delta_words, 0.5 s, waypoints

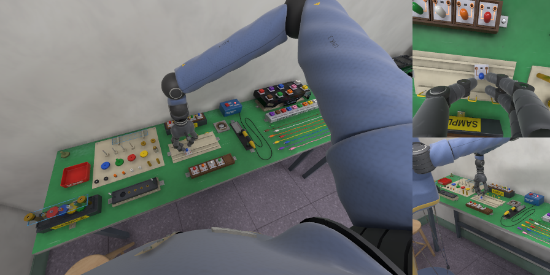R -111 670 466, 0 100 0, -91 0 -40, 16, tips 0 -20 176, 15 18 178, -15 19 178. Base. Head -5 52. Camera 730, 0 79 61, 100 0 0

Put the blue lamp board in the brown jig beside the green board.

R left 2 down 24 away 2 ccw 4 close 5t500504500i500496500m500497500 B500500500
